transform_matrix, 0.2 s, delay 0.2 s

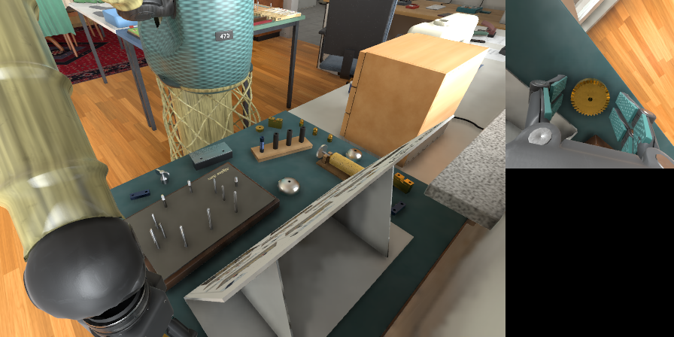R 890 -427 23, -1 0 -100, -72 -70 1, 84. Base. Camera 1069 -358 470, -67 35 -65, 47 88 -1
matrix: 0.697 -0.717 -0.008 0.890 -0.717 -0.698 -0.001 -0.427 -0.005 0.007 -1.000 0.023; gripper: 0.084
base: 0.000 0.000 0.000

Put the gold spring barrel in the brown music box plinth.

matrix: 0.697 -0.717 -0.007 0.890 -0.717 -0.697 0.000 -0.427 -0.005 0.005 -1.000 0.020
